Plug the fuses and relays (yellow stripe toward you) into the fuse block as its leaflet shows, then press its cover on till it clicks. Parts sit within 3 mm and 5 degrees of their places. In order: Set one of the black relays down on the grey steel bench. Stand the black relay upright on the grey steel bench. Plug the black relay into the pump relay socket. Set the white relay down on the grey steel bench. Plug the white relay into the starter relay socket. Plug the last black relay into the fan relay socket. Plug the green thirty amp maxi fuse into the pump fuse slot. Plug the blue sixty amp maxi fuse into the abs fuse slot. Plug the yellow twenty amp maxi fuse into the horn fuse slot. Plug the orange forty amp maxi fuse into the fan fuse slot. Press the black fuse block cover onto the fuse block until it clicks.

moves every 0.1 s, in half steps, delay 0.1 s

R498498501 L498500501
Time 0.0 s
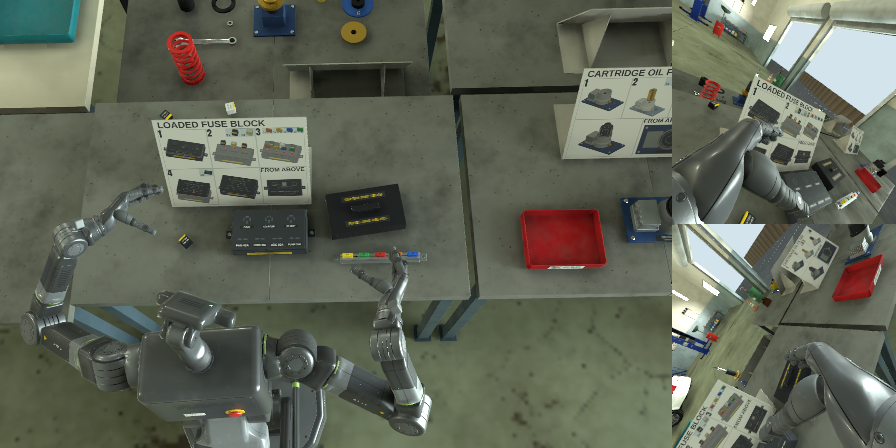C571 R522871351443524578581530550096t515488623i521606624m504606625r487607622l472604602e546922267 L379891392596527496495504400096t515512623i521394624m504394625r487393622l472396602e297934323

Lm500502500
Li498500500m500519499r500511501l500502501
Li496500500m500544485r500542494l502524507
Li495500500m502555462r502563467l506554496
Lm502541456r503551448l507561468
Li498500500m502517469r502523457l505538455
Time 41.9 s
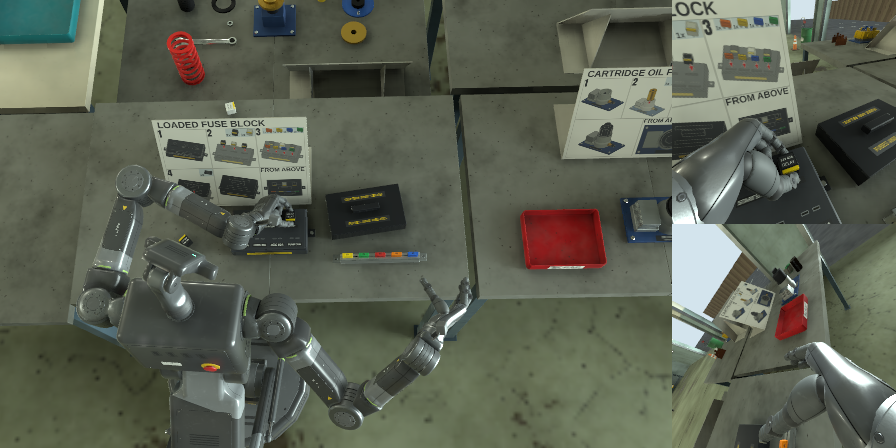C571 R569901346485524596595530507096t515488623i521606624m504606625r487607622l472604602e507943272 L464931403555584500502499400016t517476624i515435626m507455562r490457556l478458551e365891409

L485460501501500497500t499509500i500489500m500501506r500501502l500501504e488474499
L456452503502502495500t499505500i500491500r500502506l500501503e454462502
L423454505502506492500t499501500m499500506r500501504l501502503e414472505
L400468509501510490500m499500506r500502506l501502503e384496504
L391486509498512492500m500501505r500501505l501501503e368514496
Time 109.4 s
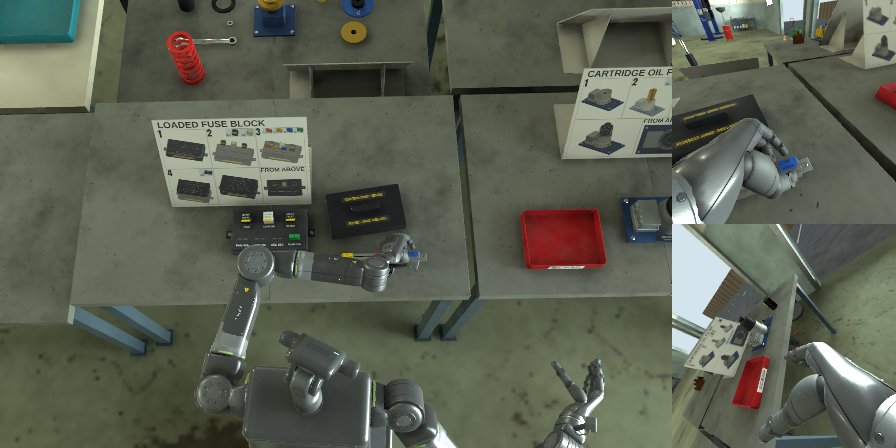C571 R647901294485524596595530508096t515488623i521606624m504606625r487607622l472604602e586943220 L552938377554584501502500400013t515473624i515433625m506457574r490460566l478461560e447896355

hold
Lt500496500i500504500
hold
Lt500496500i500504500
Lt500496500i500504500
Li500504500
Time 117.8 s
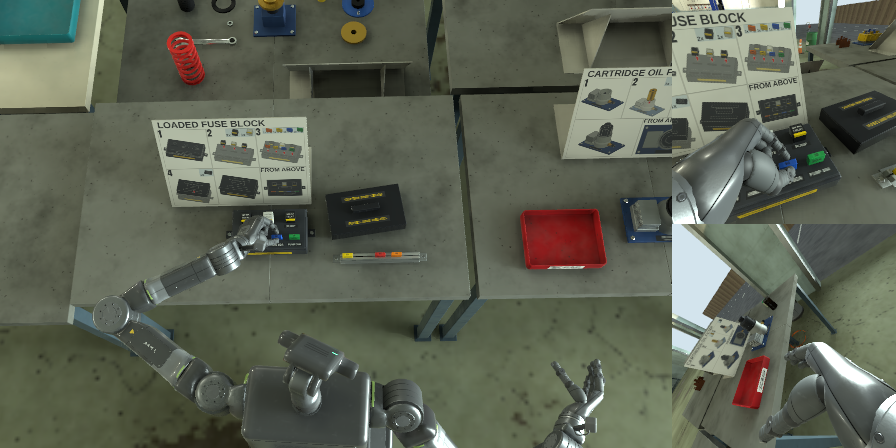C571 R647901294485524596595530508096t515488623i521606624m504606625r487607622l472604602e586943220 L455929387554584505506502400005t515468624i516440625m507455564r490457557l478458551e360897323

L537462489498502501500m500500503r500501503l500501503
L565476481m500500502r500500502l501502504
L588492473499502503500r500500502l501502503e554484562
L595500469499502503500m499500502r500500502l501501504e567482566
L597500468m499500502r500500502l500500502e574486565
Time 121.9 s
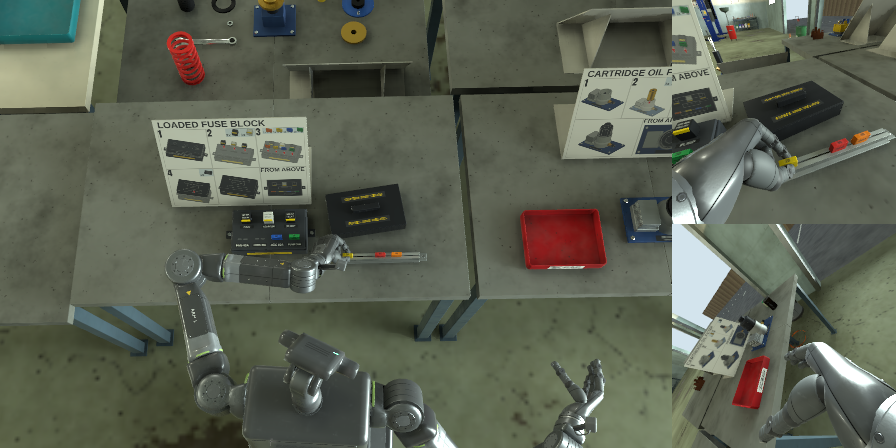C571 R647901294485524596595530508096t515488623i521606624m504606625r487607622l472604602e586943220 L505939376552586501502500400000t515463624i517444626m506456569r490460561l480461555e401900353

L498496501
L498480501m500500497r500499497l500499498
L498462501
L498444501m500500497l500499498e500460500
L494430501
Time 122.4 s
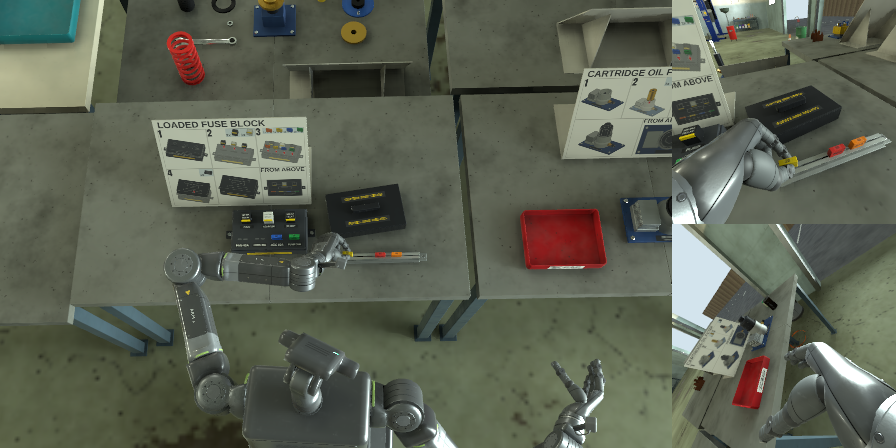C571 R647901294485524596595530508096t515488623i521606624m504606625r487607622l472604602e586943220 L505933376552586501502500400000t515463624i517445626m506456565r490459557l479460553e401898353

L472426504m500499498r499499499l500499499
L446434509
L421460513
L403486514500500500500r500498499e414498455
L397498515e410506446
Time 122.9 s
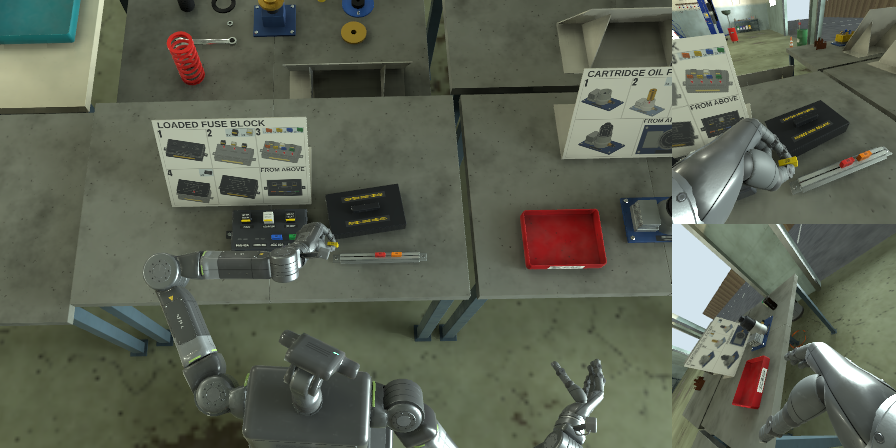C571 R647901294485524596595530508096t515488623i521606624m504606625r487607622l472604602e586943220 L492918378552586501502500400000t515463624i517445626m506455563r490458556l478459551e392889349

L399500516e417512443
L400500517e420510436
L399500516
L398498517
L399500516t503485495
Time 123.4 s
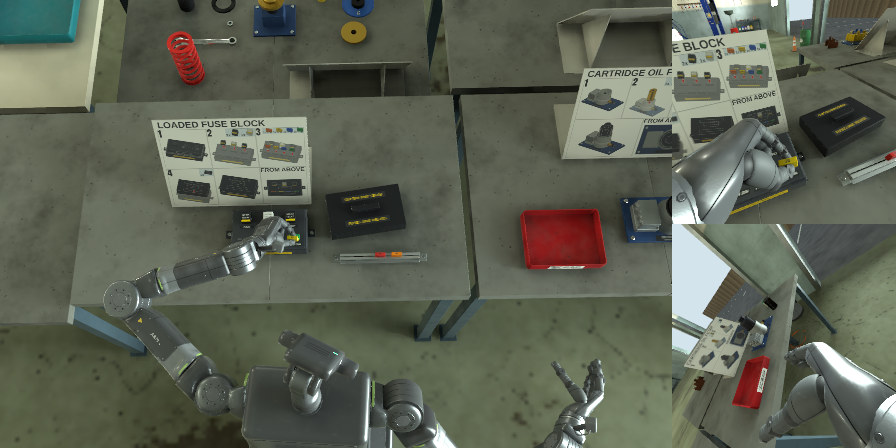C571 R647901294485524596595530508096t515488623i521606624m504606625r487607622l472604602e586943220 L465918382552586501502500400000t515463624i517445626m506455563r490457556l478459551e368891332

L398500517
L400502517
L413508515
L431516512
L461526508
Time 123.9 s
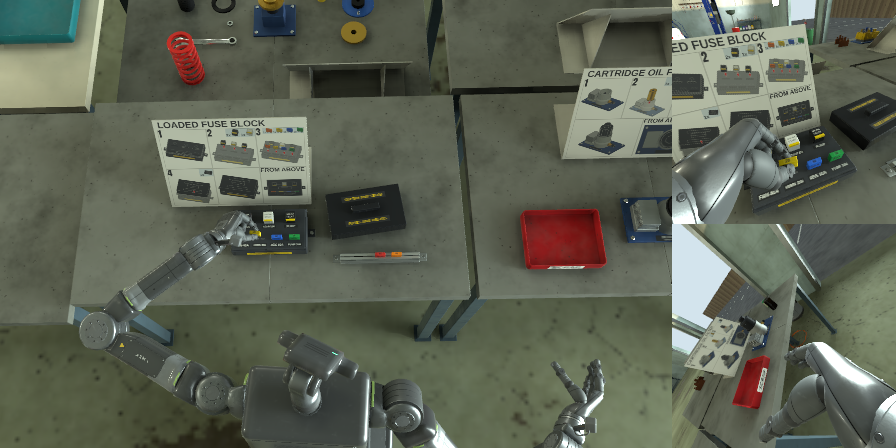C571 R646901294485524596595530508096t515488623i521606624m504606625r487607622l472604602e586943220 L439919386552586501502500400000t516463624i517444626m506455563r490457556l478459551e355895313

L484528504
L495520503
hold
hold
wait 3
L501500502
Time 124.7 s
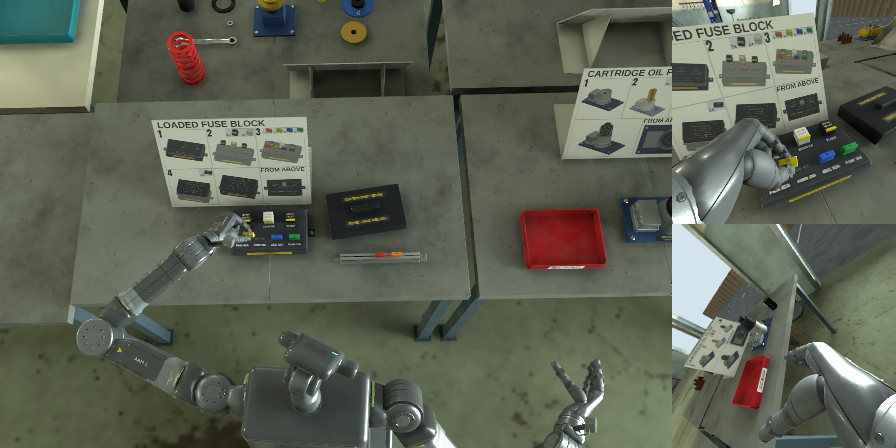C571 R646901294485524596595530508096t515488623i521606624m504606625r487607622l472604602e586943220 L436924387552586501502500400000t516463624i517444626m506455563r490457556l478459551e353897309

hold
L501500502
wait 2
L513502502498494501500e508494514
L525504505496490502500e511492524
L530508504496488502500t504485494e516494530
L525512505495490503500
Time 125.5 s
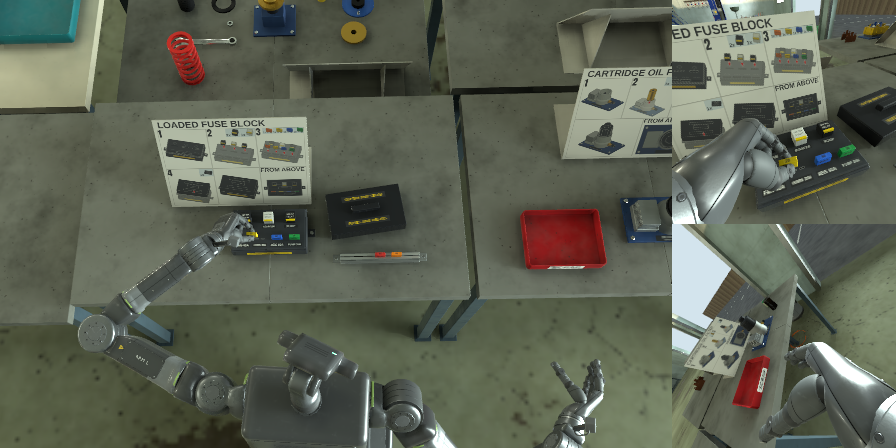C571 R646901294485524596595530508096t515488623i521606624m504606625r487607622l472604602e586943220 L439924387551586502506499400000t516463624i517444626m506455563r490457556l478459551e354896312

L514514501496494502500
L503516501
L500516500
L499514503
L499512503
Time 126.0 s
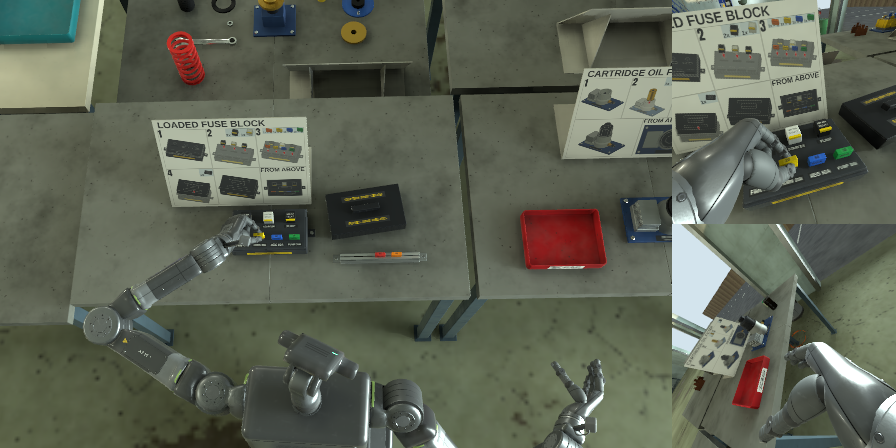C571 R646901294485524596595530508096t515488623i521606624m504606625r487607622l472604602e586943220 L442928387550587503511497401000t517463624i517444626m506455563r490457556l478459551e356897316

L498512501
Lt501486495
L498510501
hold
hold
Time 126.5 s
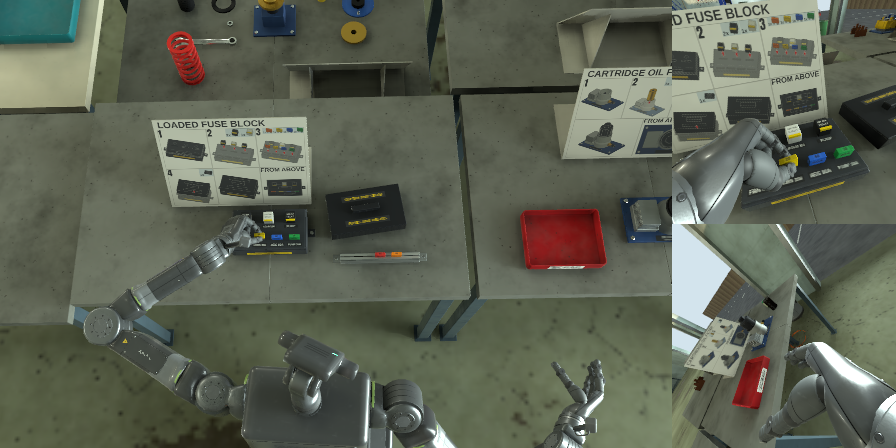C571 R647901294485524596595530508096t515488623i521606624m504606625r487607622l472604602e586943220 L442929387550586504511498401000t518462624i517444626m506455563r490457556l478459551e356897316

L498502501
L498496501
L500490500
L500486500t500486495i502517493
hold
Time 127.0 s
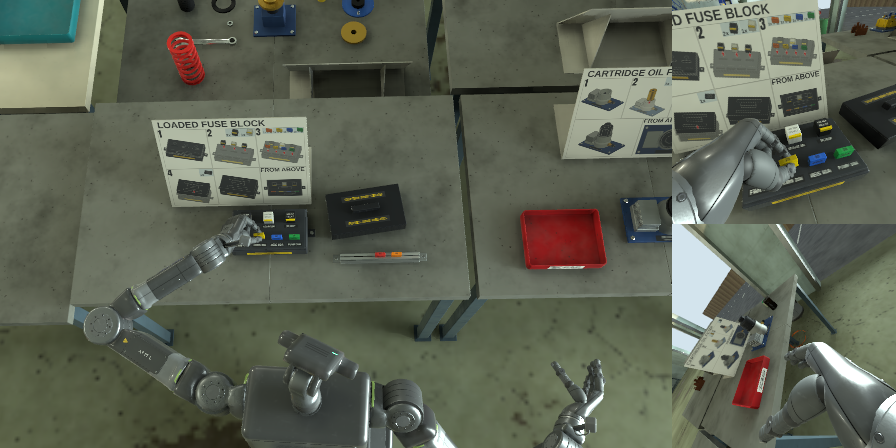C571 R646901294485524596595530508096t515488623i521606624m504606625r487607622l472604602e586943220 L442928387550587503511497401000t517463624i517444626m506455563r490457556l478459551e356897316

hold
hold
L499500503504502500500
L498500501507504501500
L497500499510504501500
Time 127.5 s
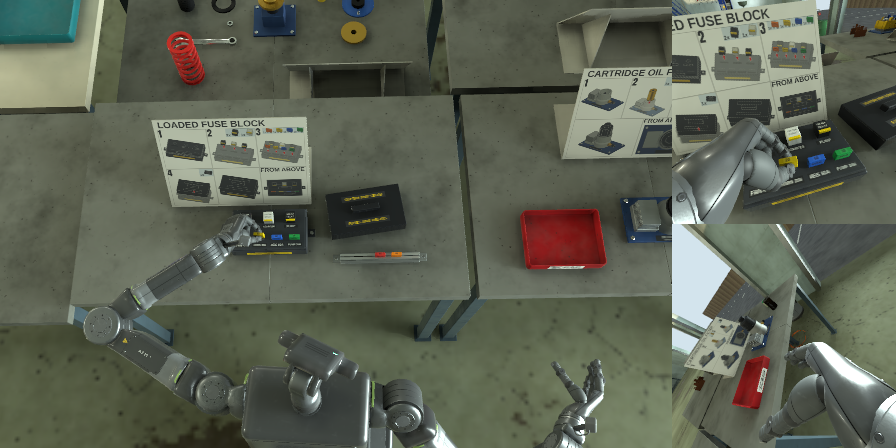C571 R647901294485524596595530508096t515488623i521606624m504606625r487607622l472604602e586943220 L442927387550587504510498401000t516462624i519444626m506455563r490457556l478459551e356897316

L498500501512504501500
L498502501510504501500
L498504501505504502500
L498506501t503486496
L499508503
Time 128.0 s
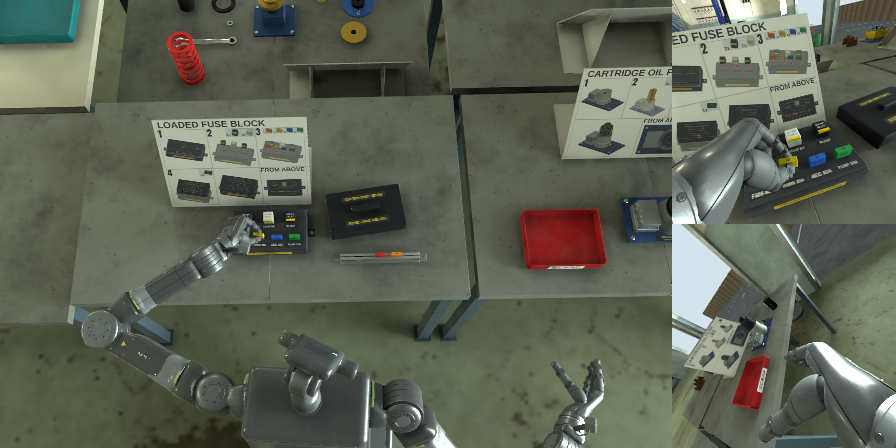C571 R646901294485524596595530508096t515488623i521606624m504606625r487607622l472604602e586943220 L442927387549587509506507400000t516462624i519444626m506455563r490457556l478459551e355898314

L499510503
L499510503
L498510501
L498514501
hold
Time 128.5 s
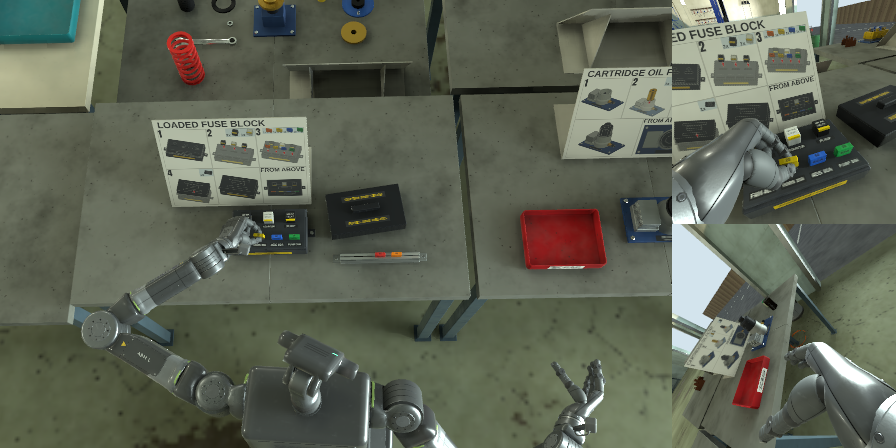C571 R647901294485524596595530508096t515488623i521606624m504606625r487607622l472604602e586943220 L442929387549587509506507400000t517463624i519444626m506455563r490457556l478459551e355898313

hold
hold
L499506503
L498498501
L498492501
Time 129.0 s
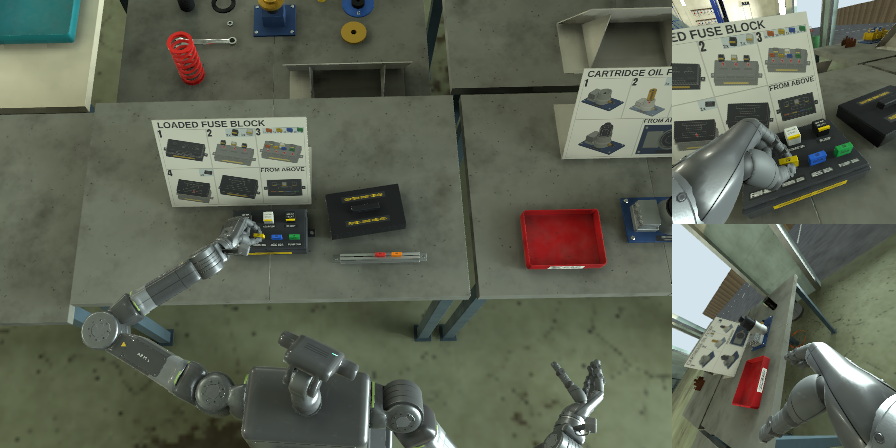C571 R647901294485524596595530508096t515488623i521606624m504606625r487607622l472604602e586943220 L442929387549587509506507400000t517463624i519445626m506455563r490457556l478459551e355898313

L501488502
hold
L498496501
hold
Lt503485494
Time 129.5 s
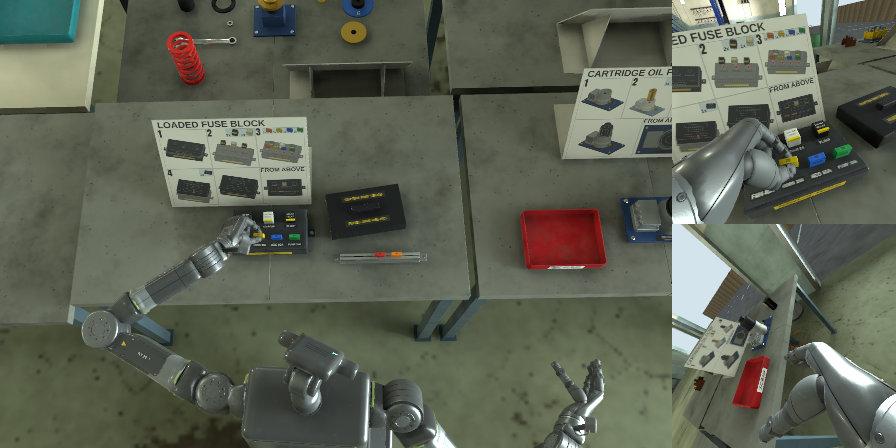C571 R647901294485524596595530508096t515488623i521606624m504606625r487607622l472604602e586943220 L442927387549587509506507400000t517463625i519445626m506455563r490457556l478459551e355898314

hold
L499500503497496499500
L499500503494492501500
L499500503491492500500
L499502503491492500500
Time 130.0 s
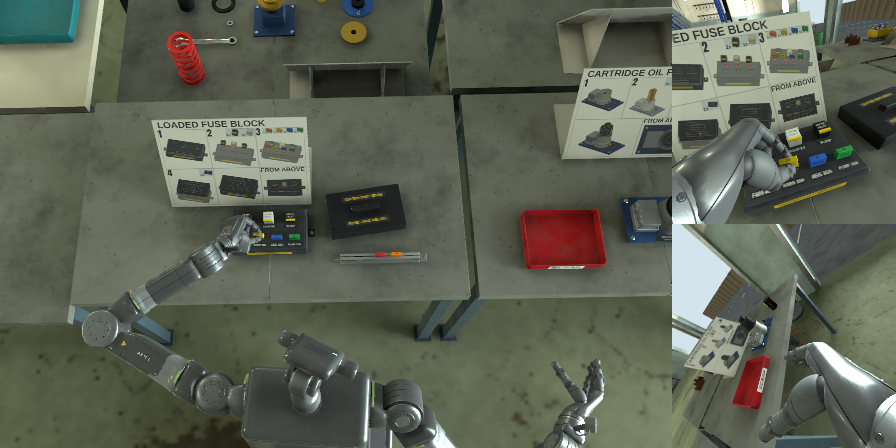C571 R646901294485524596595530508096t515488623i521606624m504606625r487607622l472604602e586943220 L442927387548587508509505401000t517463624i519445626m506455563r490457556l478459551e355897314

L499502503493494499500
L501502502496496500500
L499504503
L499508503498498501500
L499510503
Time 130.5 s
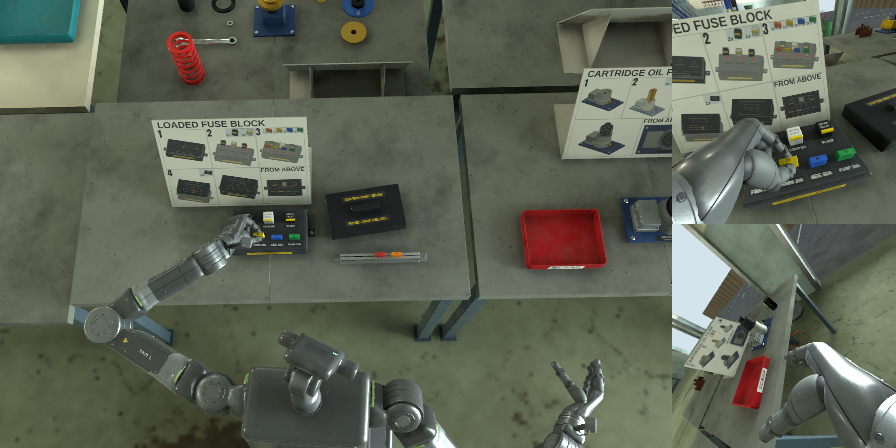C571 R647901294485524596595530508096t515488623i521606624m504606625r487607622l472604602e586943220 L442928387548587506514500401000t517463624i519445626m506455563r490457556l478459551e356897316

L500510500
L498510501e499496498
L498510501t504486495
L499510503
hold
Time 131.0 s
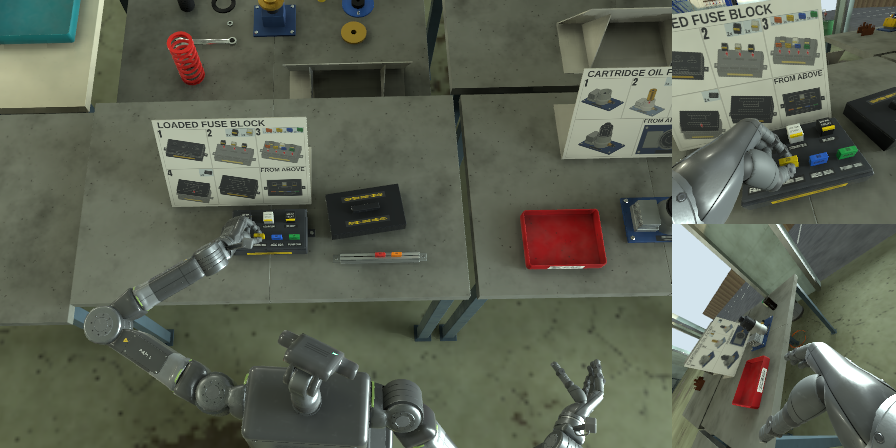C571 R647901294485524596595530508096t515488623i521606624m504606625r487607622l472604602e586943220 L442930387548587506515499401000t517463624i519445626m506455563r490457556l478459551e356897316

hold
hold
L498512501t503479492i502523489
L498518501t504477490i503525487
L498522501t504476490
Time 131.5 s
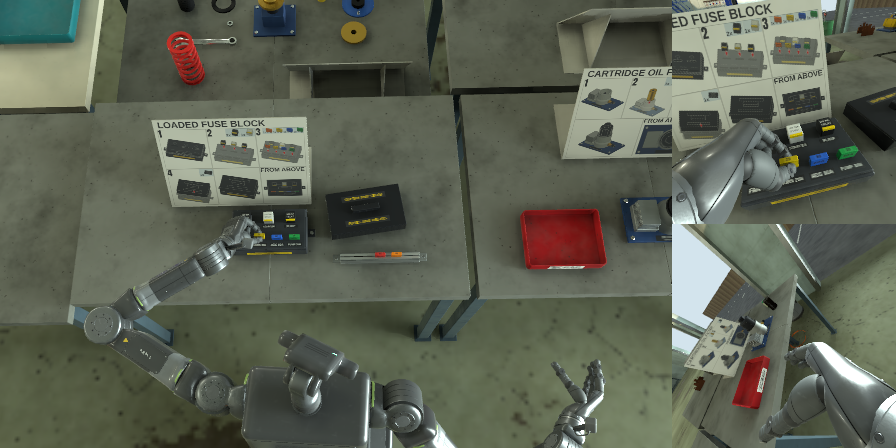C571 R647901294485524596595530508096t515488623i521606624m504606625r487607622l472604602e586943220 L442930387548587507514499401000t518463624i518445626m506455563r490457556l478459551e356897316

L498526501i505524488
L498528501i505523489
L498530501
L498524501
Lt501475490
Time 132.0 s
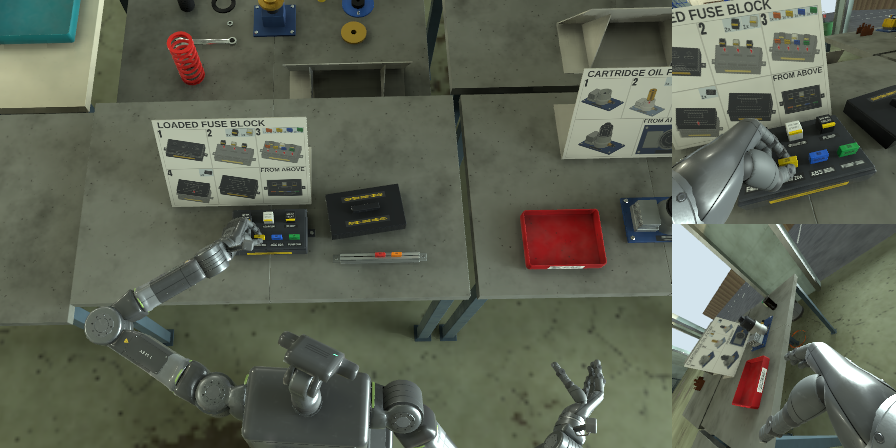C571 R647901294485524596595530508096t515488623i521606624m504606625r487607622l472604602e586943220 L442932387548587507514500401000t517463624i516446625m506455563r490457556l478459551e356898316

L498514501
L498506501
L496502502
L496498502
L498496501500500500500
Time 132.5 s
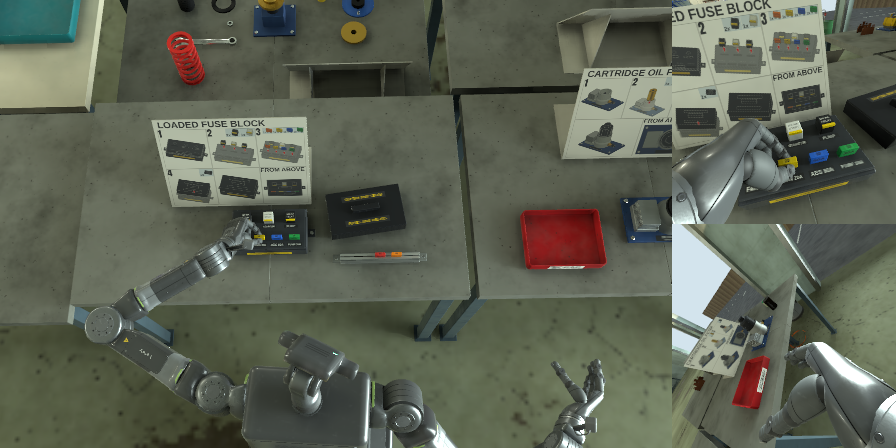C571 R647901294485524596595530508096t515488623i521606624m504606625r487607622l472604602e586943220 L442932387548587506514499401000t516463624i516446625m506455563r490457556l478459551e356898316

hold
L496498502
hold
Lt503481493i504518492
L496500502t501493498i501506498
Lt500501500i500499500
Lt500501500i500499500
Lt500501500i500498500
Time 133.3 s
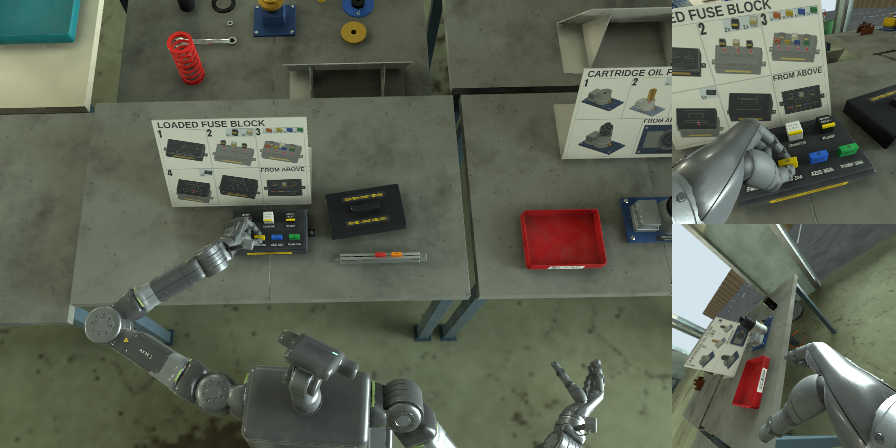C571 R647901294485524596595530508096t515488623i521606624m504606625r487607622l472604602e586943220 L442932387548587506514499401000t515464625i516444625m506455563r490457556l478459551e356898316

L499496503t500502500i500498500
L499492503t500505500i499494500m500500502r500501501l500501501
L500478500t500508499i499492500r500501502l500501504
L503464501t500505500m500501507r500502506l500501503
L518456499m500501504r500501504l501501506
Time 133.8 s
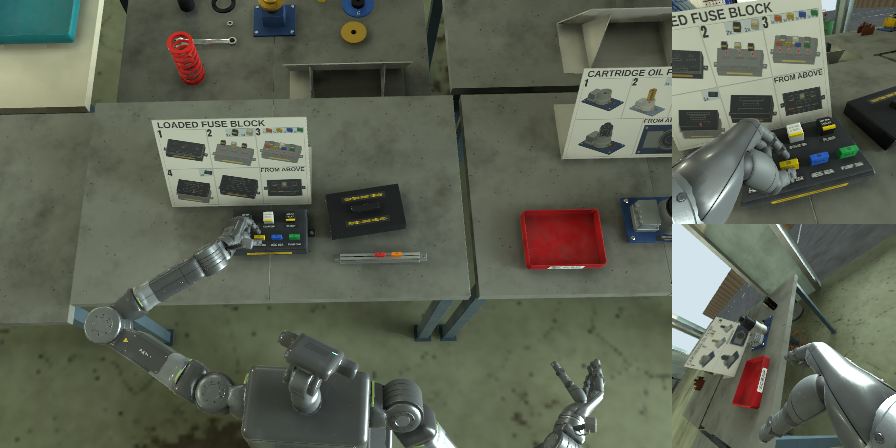C571 R646901294485524596595530508096t515488623i521606624m504606625r487607622l472604602e586943220 L442929387548587506514499401008t515470625i516438625m506455564r490458557l478459552e356897316

L538458495499502498500m500501507r500503504
L568472491m500500505r500502504l501501504e533480548
L591492487500504500500m500500505e549482565
L601500489500504500500e560490572
L604502487499504498500r500499501e566490571
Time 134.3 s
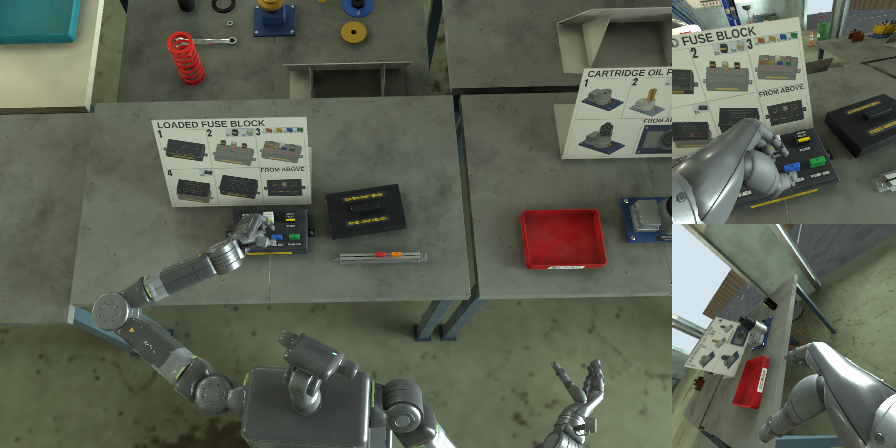C571 R646901294485524596595530507096t515488623i521606624m504606625r487607622l472604602e586943220 L456921385549587506513499401012t515473625i515434625m507457573r490461564l479461559e364893327

L600500487501504497500r500499501
L600500487501504497500r500499501
L602498486501504497500
L602498486r500500501
L600500487501504497500e593486545
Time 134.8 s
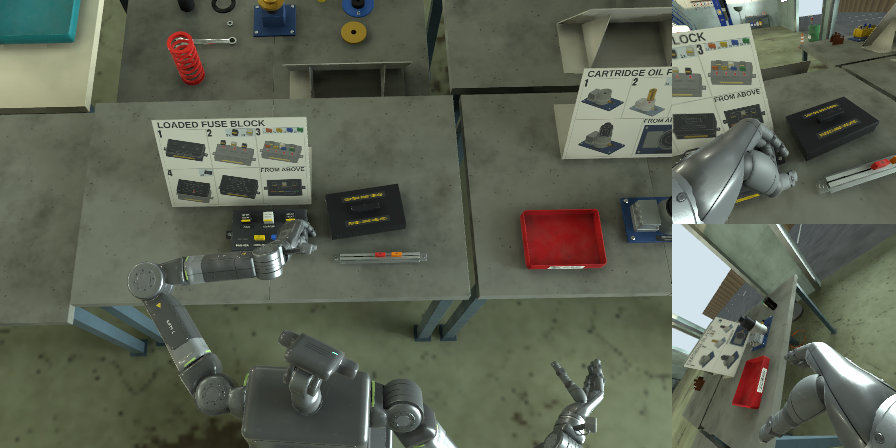C571 R647901294485524596595530507096t515488623i521606624m504606625r487607622l472604602e586943220 L485921381550586504509499400012t515473625i515434625m507457574r490460565l479461559e384891345

L599500485
L599498485501504497500
L601500484501504497500
L602500486502504499500e602492520
L598498488502504499500e598490513
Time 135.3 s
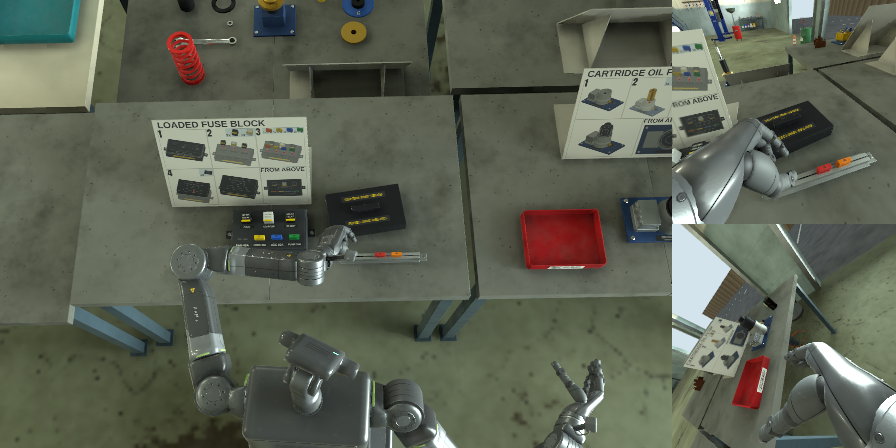C571 R647901294485524596595530507096t515488623i521606624m504606625r487607622l472604602e586943220 L513921376552586502505500400012t515473625i515434625m507457574r490460566l479461559e411889355

L588502486e588498507
L571512489499502498500e572506502
L542520493501502497500
L515526499
L503518501
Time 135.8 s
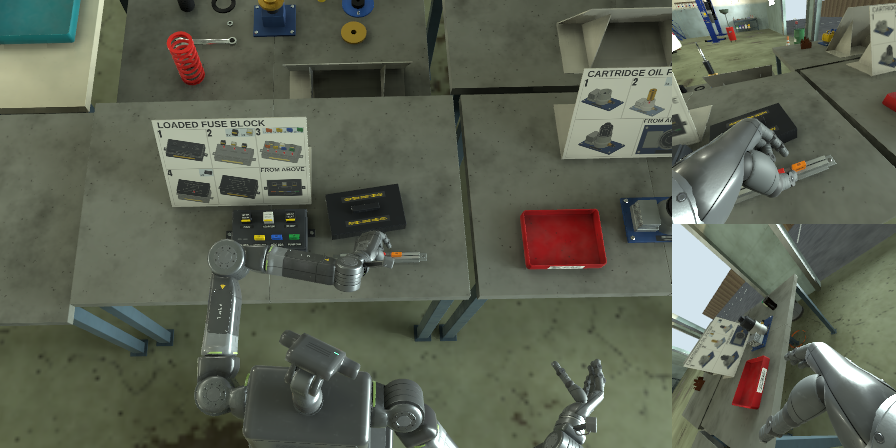C571 R647901294485524596595530508096t515488623i521606624m504606625r487607622l472604602e586943220 L535924373552585501503500400012t515473625i515434625m507457574r490460566l479461559e431889357

hold
hold
hold
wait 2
L496498500
hold
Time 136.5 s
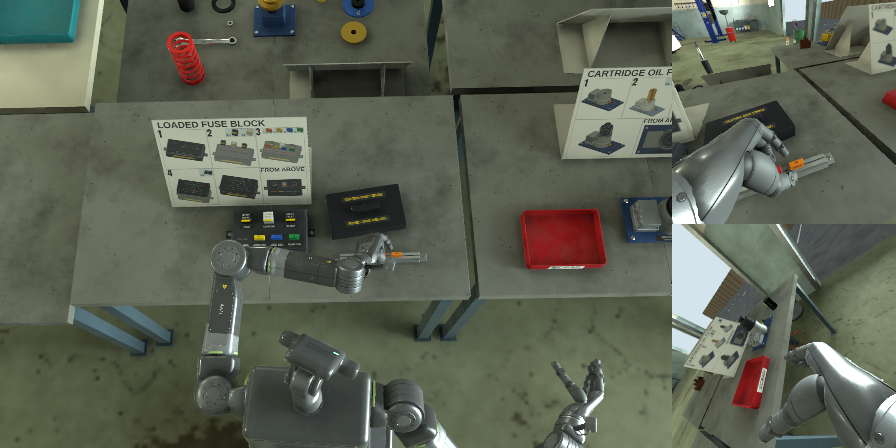C571 R647901294485524596595530508096t515488623i521606624m504606625r487607622l472604602e586943220 L536926373552585502502500400012t515473625i515434625m507457574r490460566l479461559e432891357

L496498500
hold
hold
L509508509
L520518516
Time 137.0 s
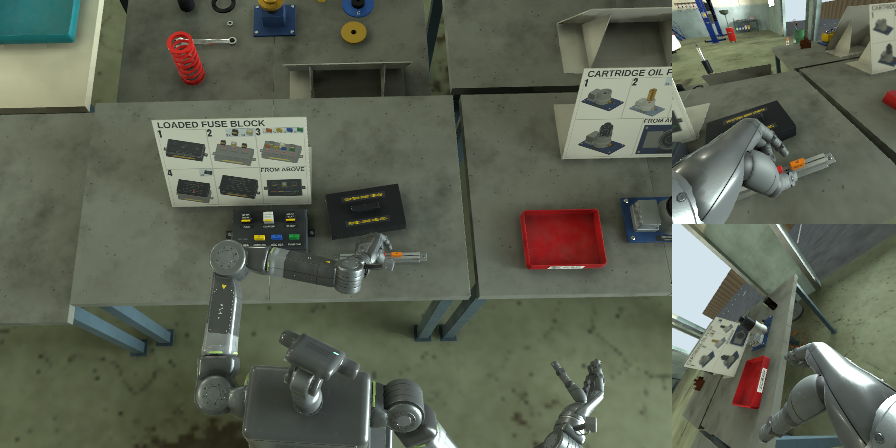C571 R647901294485524596595530508096t515488623i521606624m504606625r487607622l472604602e586943220 L535926373552585502503500400012t515473625i515434625m507457574r490460566l479461559e431891357

L524530519
L520534516
L512534509
L502530504e507512501
L498526501
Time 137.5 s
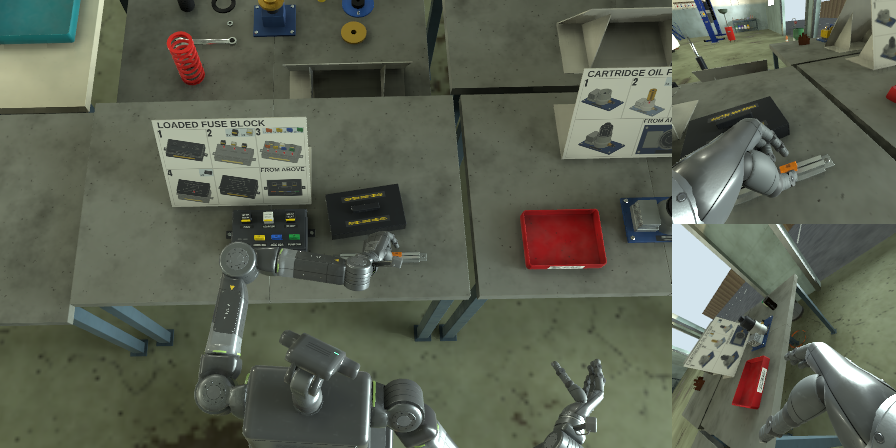C571 R647901294485524596595530508096t515488623i521606624m504606625r487607622l472604602e586943220 L541935377552585501502500400012t515473625i515434625m507457574r490460566l479461559e436896357

L498520501
L497512499
L497504499
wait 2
Lt500494500i500505500
hold
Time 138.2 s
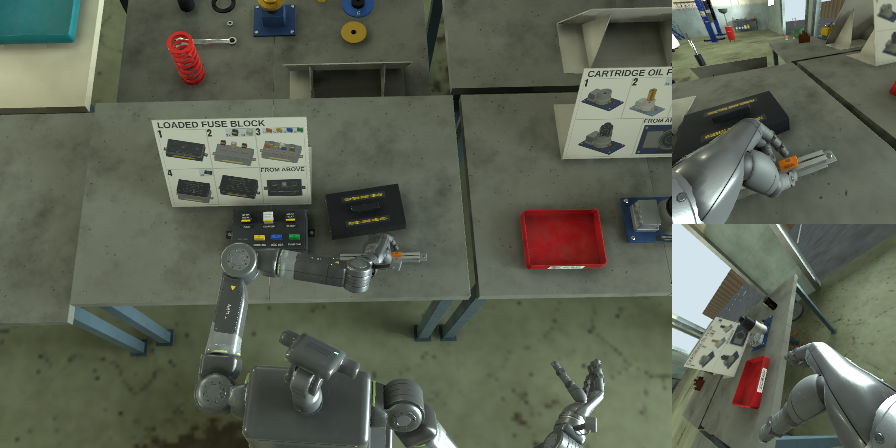C571 R647901294485524596595530508096t515488623i521606624m504606625r487607622l472604602e586943220 L540939377552585502502500400012t515473625i515434625m507457574r490460566l479461559e436898357

Lt500494500i500505500
Lt500494500i501506500
Lt500494500i501505500
Lt500494500i501506500
Lt500497499i500503499
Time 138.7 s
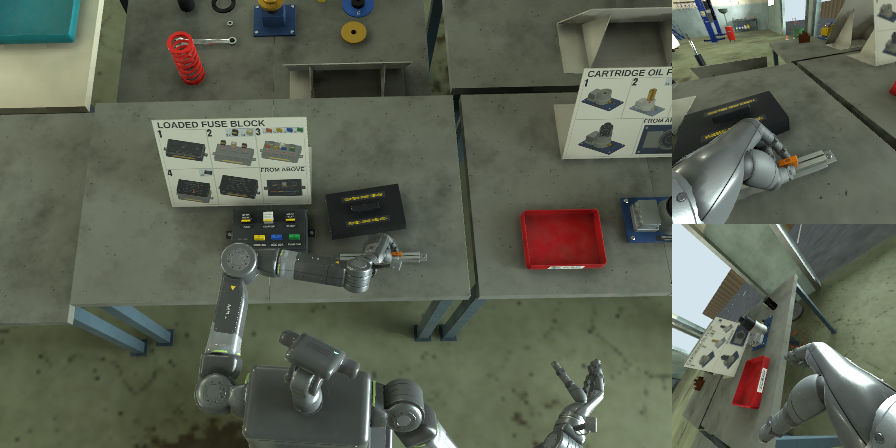C571 R647901294485524596595530508096t515488623i521606624m504606625r487607622l472604602e586943220 L540939377552585502502500400000t515464625i516442626m507457574r490460566l479461559e436898357

Lt500492497i501509497m500500499r500500498l500500499
Lt501486494i502514494m500500497r500500497l500500497
Lt502484494i503516494l501500497
Lt502483494i503516494m500500497r500500497
Lm500500497r500500497l501499498
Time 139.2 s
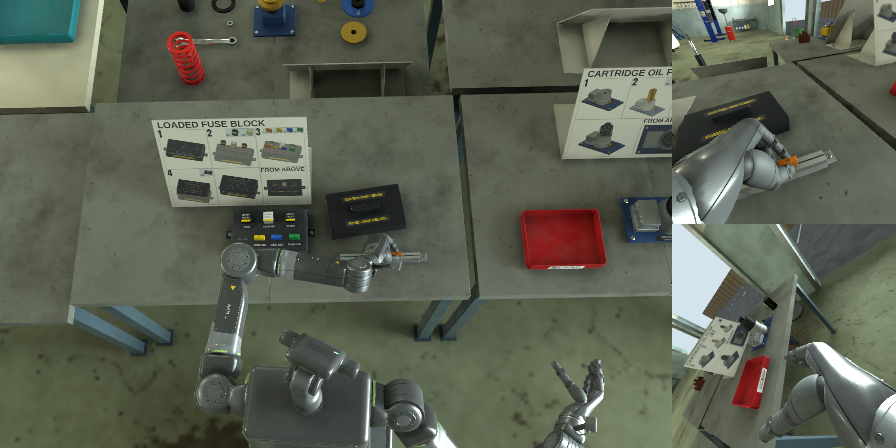C571 R647901294485524596595530508096t515488623i521606624m504606625r487607622l472604602e586943220 L540939377552585502502500400000t515463624i516444625m507456571r490460563l479461557e436898357

Lm500500497l500500498
Lm500500497r500500497l500500498
Lm500500497l500500498
L498488501t502484494m500500497r500499497l500499498
L498468501
L498444501m500500497l500499498
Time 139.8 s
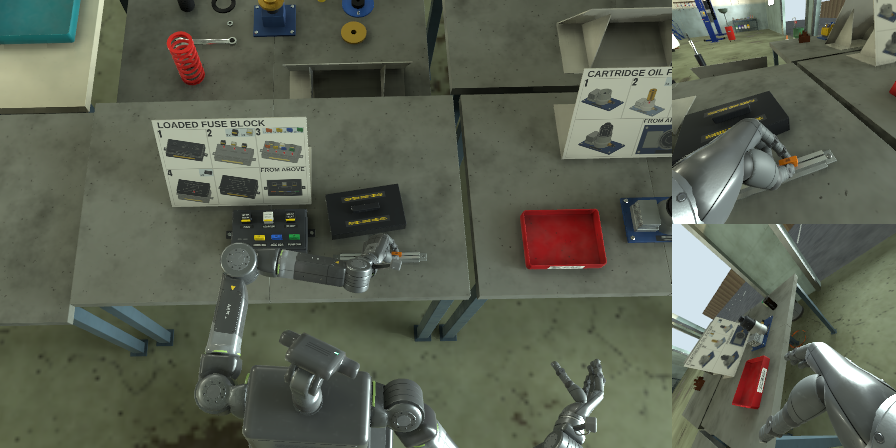C571 R647901294485524596595530508096t515488623i521606624m504606625r487607622l472604602e586943220 L540938377552585502503500400000t515462624i517444626m507456566r491460559l479460553e436898357

L496424502m500499498r499499498e503454496
L476422502e483452498
L441434505e450464500
L412460509498500501500m500499499r500498499l500499500e420482500
L394480510e402496496
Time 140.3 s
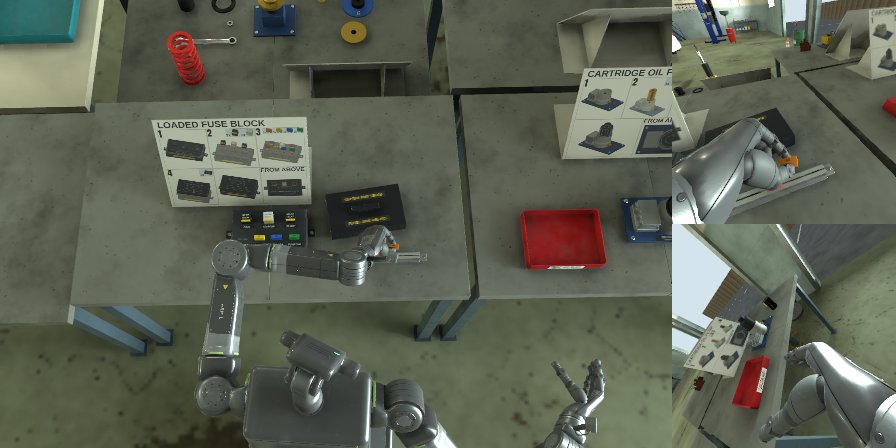C571 R647902294485524596595530508096t515488623i521606624m504606625r487607622l472604602e586943220 L535920377552585502503501400000t515462624i517444626m507455563r490459556l478459551e431888357

L388496508e394506489
L389500510e392508481
L389498510e394508473
L389500510e395512466
L388500508e397512456
